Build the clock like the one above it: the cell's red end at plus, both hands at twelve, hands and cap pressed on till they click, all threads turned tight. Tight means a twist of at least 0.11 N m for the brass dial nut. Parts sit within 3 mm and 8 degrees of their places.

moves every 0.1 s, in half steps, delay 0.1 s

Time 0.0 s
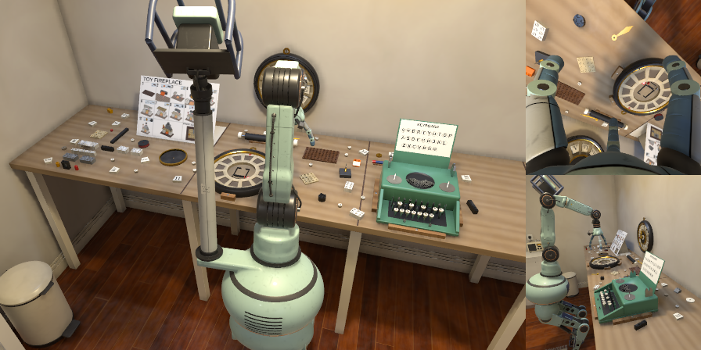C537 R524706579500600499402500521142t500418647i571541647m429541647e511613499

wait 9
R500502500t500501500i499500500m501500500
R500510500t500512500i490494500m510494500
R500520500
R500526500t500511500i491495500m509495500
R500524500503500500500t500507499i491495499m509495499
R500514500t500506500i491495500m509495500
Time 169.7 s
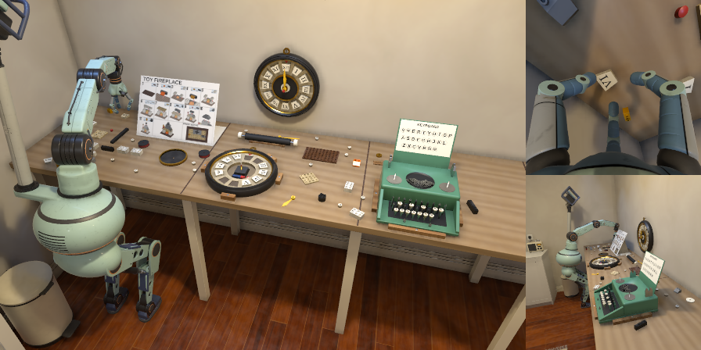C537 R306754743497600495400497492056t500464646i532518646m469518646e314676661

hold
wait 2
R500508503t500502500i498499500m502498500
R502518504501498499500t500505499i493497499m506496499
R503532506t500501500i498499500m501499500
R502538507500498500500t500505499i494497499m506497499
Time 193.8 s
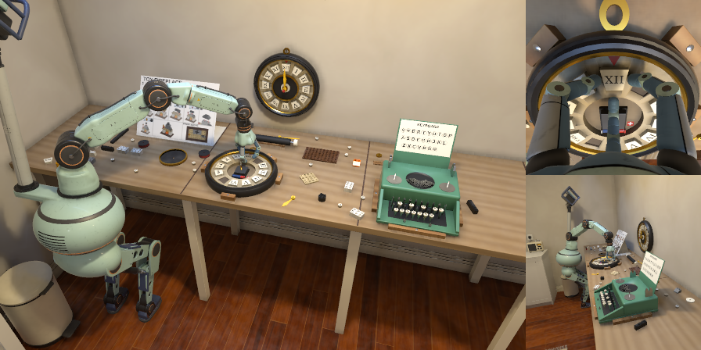C537 R478759630502600505569502428043t500469646i528517647m477513645e397668605

Ri503500499m496502501
R500494500
R500484500t500493500i502501500m494503500
R500472500m495503500
R500468500t500497500
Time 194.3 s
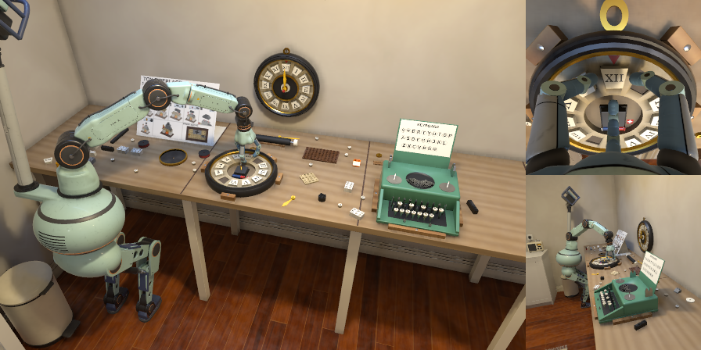C537 R477757630502600505569502428053t500464646i531517646m472516646e397667605

R500474500t500501500
R500482500
hold
hold
R500500500
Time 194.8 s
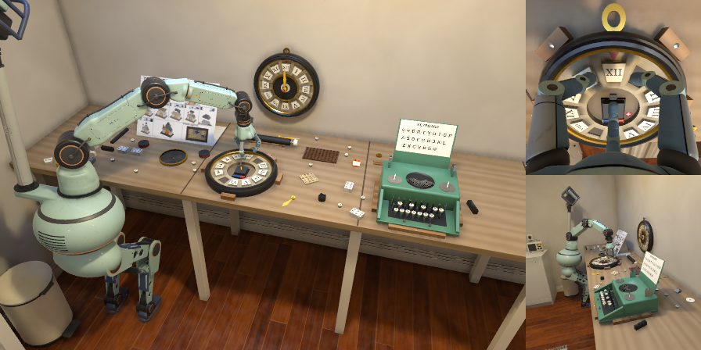C537 R478752630502600505569502428056t500464646i531518646m469518646e396665605

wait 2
R482500505500498500500
R462498511500496500500
R431496521500494500500
R406494528500492500500
R388492533500490500500
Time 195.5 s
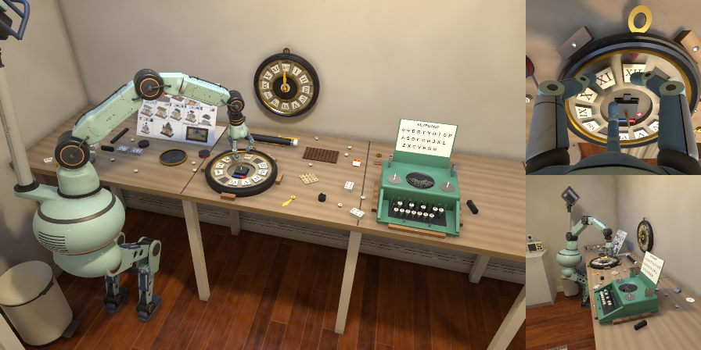C537 R467752634502600505572502430056t500464646i531518646m469518646e391657606

R381492535500490500500
R380494536499490501500
R378494537499490501500
R381494537499490501500
R383494539500488500500
